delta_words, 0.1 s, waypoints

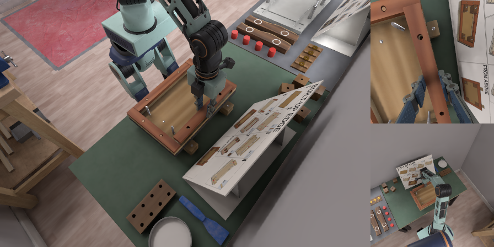R 37 590 386, 0 100 0, 76 0 -65, 31. Base. Camera 706, -4 87 49, 100 5 0

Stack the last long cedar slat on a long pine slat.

R down 9 cw 1 close 31 B500500500
